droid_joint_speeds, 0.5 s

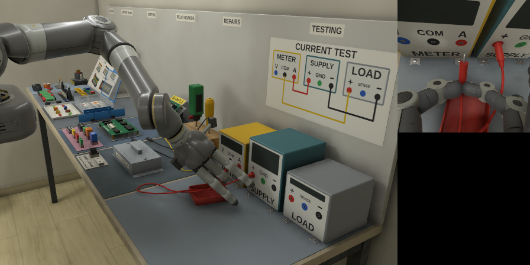R joints -30 86 -66 126 121 81 -40, 582 -248 42, 62 -17 -76, -14 -98 10, 0, tips 0 -14 158, 30 107 171, 0 7 161, -30 95 176. Torso joints 829. Base. Camera 26 -950 509, 53 77 -35, 83 -56 0

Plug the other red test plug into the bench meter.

[0.02, -0.14, -0.14, -0.31, -0.90, -0.32, 0.75, 1.00, 0.000, 0.008, -0.005, 0.000, -0.009, 0.003, 0.000, -0.012, -0.008, 0.000, 0.000, 0.000, -0.001, 0.000, 0.000, 0.000]
